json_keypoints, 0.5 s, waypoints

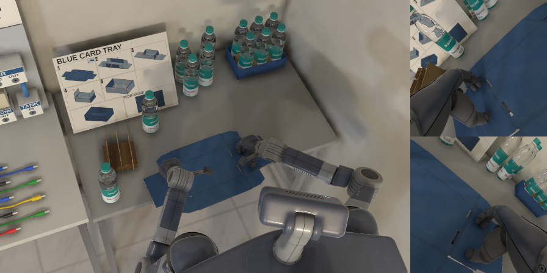R 568 -103 18, 0 0 -100, 96 27 0, 59, tips 15 9 125, 24 83 125, 6 84 126, -10 40 66, -21 39 60. L 522 172 17, 0 0 -100, -100 -10 0, 57, tips 15 -11 124, 24 -83 125, 6 -83 125, -10 -40 66, -21 -40 60. Base. Camera -326 345 1635, 52 -16 -84, -20 -98 7
{"right": {"points": [567.3, -103.1, 137.7, 529.7, -113.7, 17.5, 606.0, -92.5, 17.9], "thumb": [14.7, 9.0, 124.6], "index": [24.0, 83.0, 125.1], "middle": [5.9, 83.6, 125.6], "ring": [-9.5, 39.9, 65.9], "little": [-21.4, 38.7, 59.9]}, "left": {"points": [522.0, 172.4, 137.3, 483.7, 168.4, 17.3, 560.7, 175.9, 17.4], "thumb": [15.3, -10.7, 124.5], "index": [23.8, -83.2, 125.5], "middle": [6.2, -82.8, 125.0], "ring": [-9.7, -39.9, 66.0], "little": [-20.9, -39.5, 59.6]}, "base": [0.0, 0.0, 0.000]}

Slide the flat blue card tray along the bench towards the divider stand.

{"right": {"points": [594.9, -96.7, 138.3, 558.3, -109.0, 18.2, 631.5, -83.8, 18.3], "thumb": [14.8, 10.6, 124.6], "index": [24.0, 82.8, 125.1], "middle": [6.7, 82.5, 125.6], "ring": [-9.6, 39.8, 65.9], "little": [-21.2, 38.6, 59.9]}, "left": {"points": [521.1, 171.4, 133.7, 481.1, 167.2, 13.9, 560.5, 174.8, 13.6], "thumb": [16.8, -8.3, 124.7], "index": [23.7, -83.6, 125.5], "middle": [6.3, -83.8, 125.2], "ring": [-9.7, -39.8, 65.9], "little": [-21.1, -39.5, 59.3]}, "base": [-0.1, 0.0, 0.000]}
